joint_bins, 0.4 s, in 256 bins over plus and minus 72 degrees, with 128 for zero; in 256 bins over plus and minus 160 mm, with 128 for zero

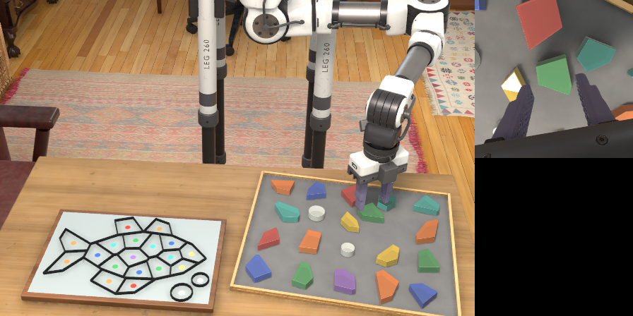R joints -90 95 94 116 88 84 127, 614 235 54, 0 0 -100, -46 89 0, 49. Torso joints 667. Base. Camera 1680 18 946, -80 -5 -60, -6 100 0

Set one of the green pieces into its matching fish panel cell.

129 127 131 128 130 127 127 113 128 128 128 128
